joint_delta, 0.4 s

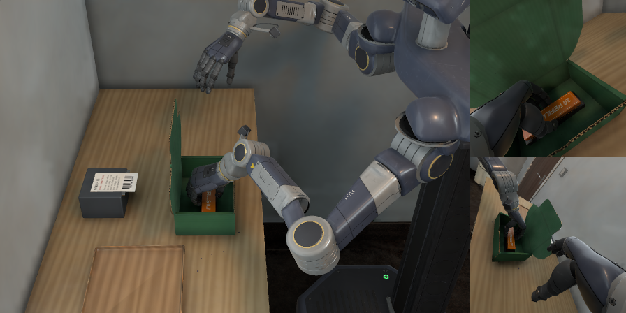R joints 70 88 -71 97 109 -61 -30, 509 -225 1020, 21 14 -97, 56 79 24, 93, tips 15 -8 124, 21 100 126, 4 101 125, -12 101 122, -28 101 104. L joints 30 68 -91 94 40 -60 69, 538 5 822, 0 -25 -97, -99 14 -3, 34, tips 15 -19 125, 21 -69 126, 4 -67 126, -13 -64 122, -28 -63 109. Torso joints 497. Base. Camera 478 1131 1830, -1 -79 -62, -100 1 0

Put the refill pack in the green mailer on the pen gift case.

R446482517432548454333480t500511501i500494500m500495500r500496500l500497501 L527566528555580494420524t500513500i500484500m500484500r500481500l498476500 B500500500
